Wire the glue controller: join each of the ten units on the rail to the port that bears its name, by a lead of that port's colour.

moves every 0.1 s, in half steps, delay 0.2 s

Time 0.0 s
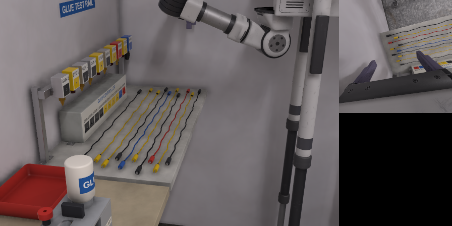C520 R525566680499600500479500402110e507530595

hold
B499503506
B497510520
B495520539
B493528553
B492530558
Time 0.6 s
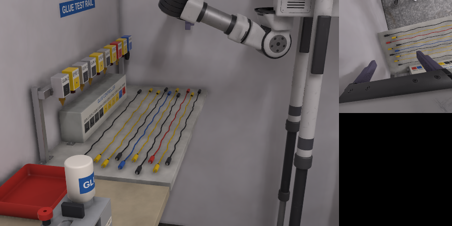C520 R521566671499600499484499401110e506530584

B492527552
B495519538
B498509518
hold
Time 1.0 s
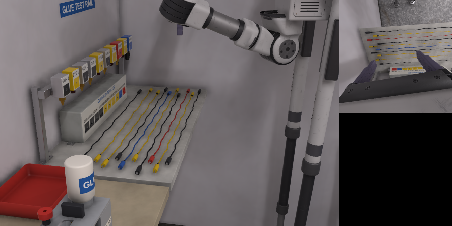C520 R511565638499600500499500400110e509530552

hold
hold
hold
hold
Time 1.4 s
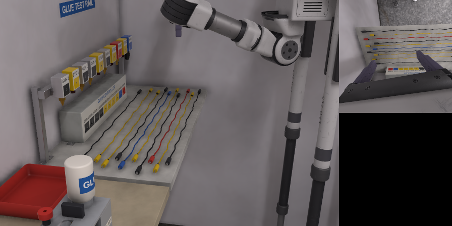C520 R510566639500600500499500400110e509530551

hold
hold
hold
hold
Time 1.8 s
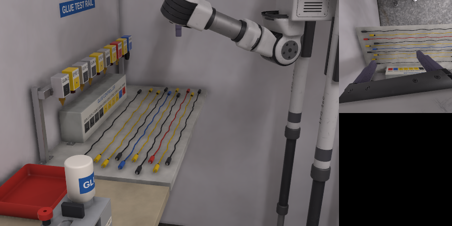C520 R510566638499600500499500400110e509530551

R500508500e500508500
R500522500e500522500
R500540500e500538500
R500552500e498548500
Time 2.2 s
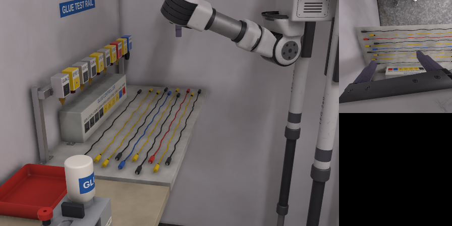C520 R510568638499600500499500400110e509532551

R500556500e498550498
R500548500e500546500
R500546500e500546500
R500544500e500546500
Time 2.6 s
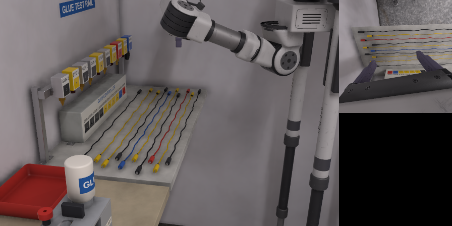C520 R510578638499600500499500400110e509541551

R500544500e500546500
R500544500e500546500
R500542500e500544500
R500534500e502538502
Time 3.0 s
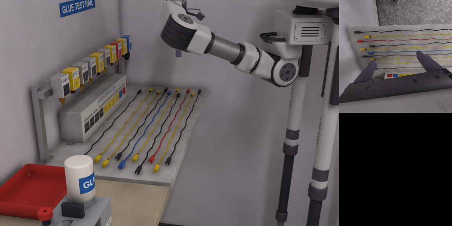C520 R510588638499600500499500400110e509550551

R500520500e502526502
R500506500
hold
hold
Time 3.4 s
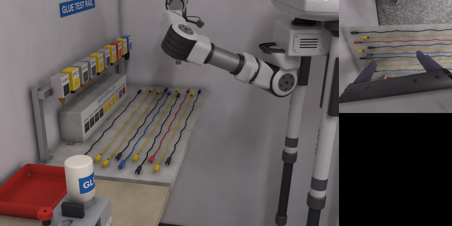C520 R510592638500600500499500400110e509556551

hold
hold
R523502515509494488500
R548502531517488477488
R580498548524482461500
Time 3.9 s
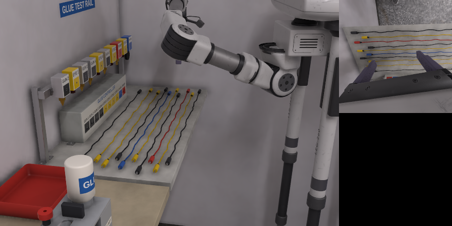C520 R512592639502600502500502400110e509556551

R601490561529474447476
R620470570532464434500
R624450575530456423471
R616428572524452417500
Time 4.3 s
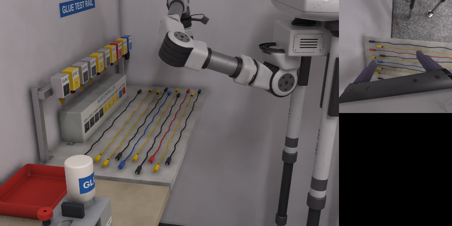C520 R531590651532592523521517404089e505566552

R600416569517452413487e488552501
R577406564511450410500e494538498
R555402561505450410488e496532494
R529400556499450410500e498526492
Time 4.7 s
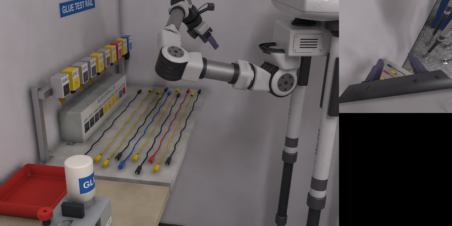C520 R551574665563559550559505420062e503575553

R509402553495452410488
R489412550491452411500
R472422547487452411488
R454436544485454411500
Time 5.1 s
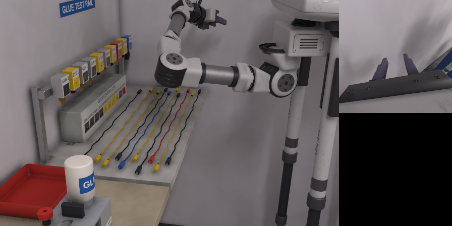C520 R554555676566520572573462444038e503578551

R440450541483454411496
R430468536479456413500
R422484530477456413500
R419504524475458413500
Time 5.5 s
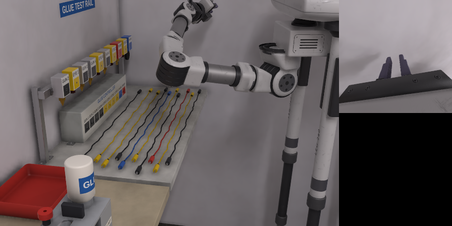C520 R543545684544495590549417472021e506571545

R415522518473456412500
R415542510470456414500
R418560502470456416500
R424580492468456418500
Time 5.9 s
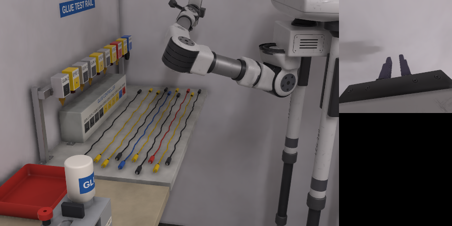C520 R528547687515494599503400494021e513556539

R435592483466456420500e556408497
R451588475468460430500e546430498
R465580472473466441500e524466499
R474580469473470446500e510490497
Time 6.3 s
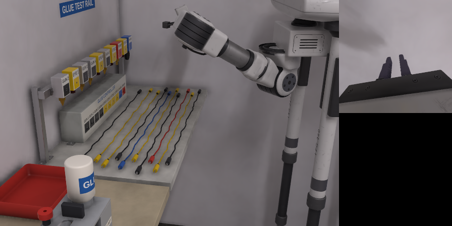C520 R513565684484518597444418506021e522540538

R480598455467464440500e504498494
R489618439460458432500e492516492
R508634432454460427500e466554494
R529644437448472427500e438598507
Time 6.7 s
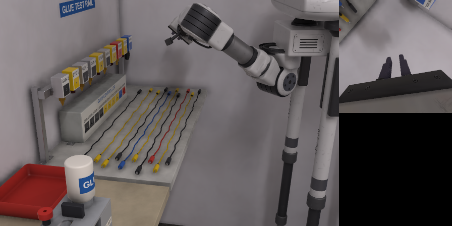C520 R508584675474547584414449502021e523541536

R556646461441492437500e418624542
R575640490439510451500e421604584
R577624522446524469500e442560619
R562606545457526486500
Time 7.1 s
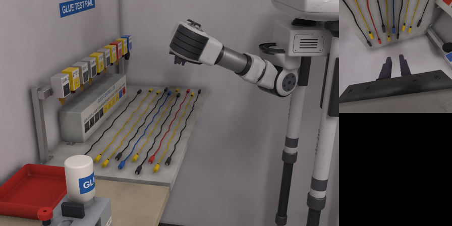C520 R516609666491579561401487502021e509562543

R539578552472520495500
R519556549486512499500
R506530534
R501512520
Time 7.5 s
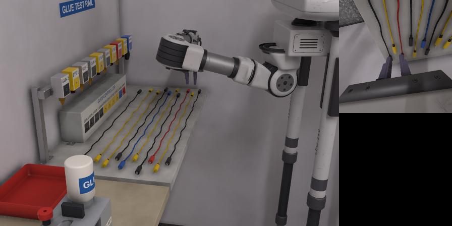C520 R527629674508592538402500519021e503567565

R500500508
R500498502500500500500
hold
hold
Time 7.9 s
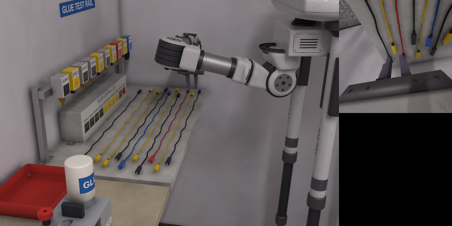C520 R527631678508593537402500520021e503568568

hold
R498524496e498504496
R497544490502502500500e496516492
R497552490e496522496
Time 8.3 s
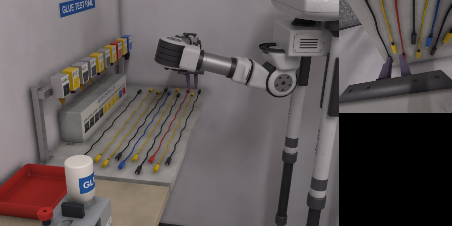C520 R527634677508593537402500520021e503568568

R498540496500502500500
R500524500
R500512500500500500479
hold
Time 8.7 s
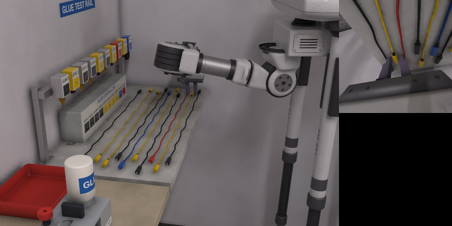C520 R527641676508593537402500522021e502572568

R500502500
hold
hold
hold
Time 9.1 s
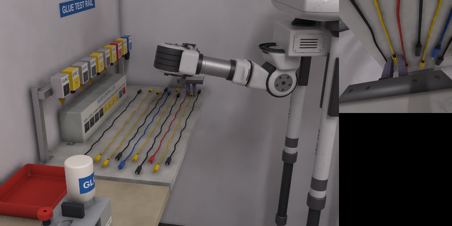C520 R527641676508593537402500522012e502572568

R500498500
R502486500
R500472500500498500500
R488454499500486500500
R470440498500472500500e513452489
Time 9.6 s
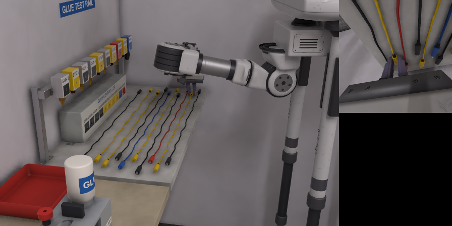C520 R527638676508593537402500520012e502571567

R447432483500456500500e517444473
R430434464500448500500e515464453
R415448439500444498500e510494428
R406462423500442498500e516490423
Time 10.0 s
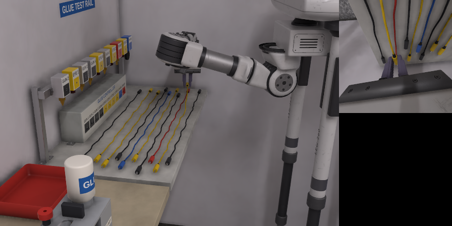C520 R517626673498592538400500494012e505563562

R405478411498442500500e522484419
R407486405498444500500e518508421
R409498401498446500500e518520421
R409506399500446500500e524510425
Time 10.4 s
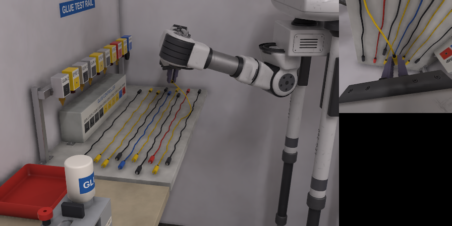C520 R497620653482593533412500452012e508562546

R413512399500444500500e530496433
R413518401500444500500e529494441
R413526403498444500500e524498453
R413532407498444500500e518502465
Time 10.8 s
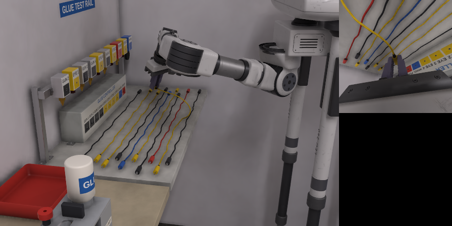C520 R482622636472592526433501425012e514563532

R418534420500446498500e511502479
R423534436500450498500e502506492
R434528458500460500500
R447522475500470500500
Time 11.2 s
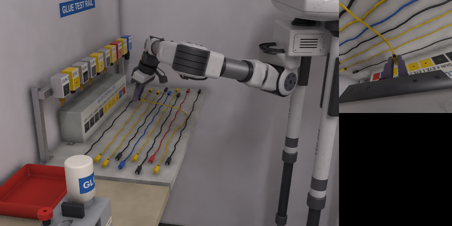C520 R465629619465593514465501406012e516564526

R466512490
R482506497500494500500
hold
hold
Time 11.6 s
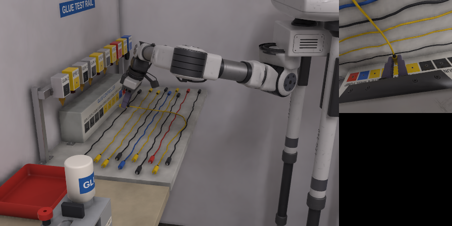C520 R457632616464593509479501402012e514566528

hold
hold
R488498505496500504500
R476496507494500506500
R472498509
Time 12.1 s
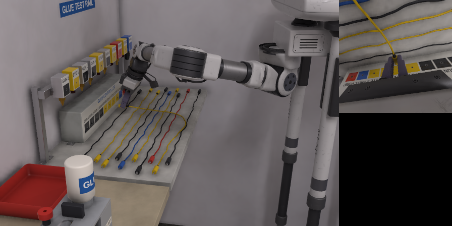C520 R456632616463592508479500402012e514566529

R474500507
R476500505500500502500e493500512
R474500507e493498514
R472500507502500506500
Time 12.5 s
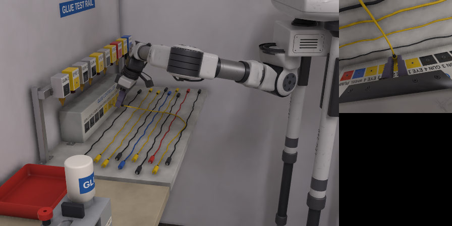C520 R451632617461592506479497402012e512566533

R472500507
R478500507
R486498505
R494498504502500502500
